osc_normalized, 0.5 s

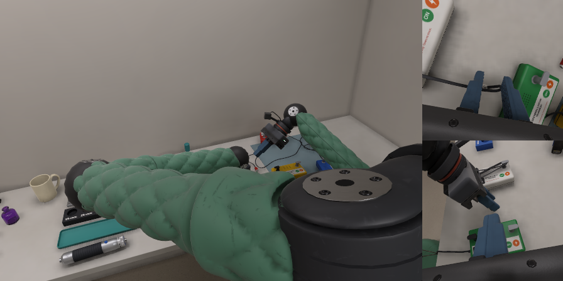R 813 32 162, -7 78 -63, 100 8 0, 0. L 797 136 51, 41 -8 -91, 29 -93 22, 26. Camera -66 406 845, 82 -18 -54, -26 -96 -8

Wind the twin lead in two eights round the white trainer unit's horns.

[0.000, -0.004, 0.008, 0.000, 0.000, 0.000, 1.00, 0.002, 0.016, 0.143, 0.000, 0.000, 0.000, 0.44]
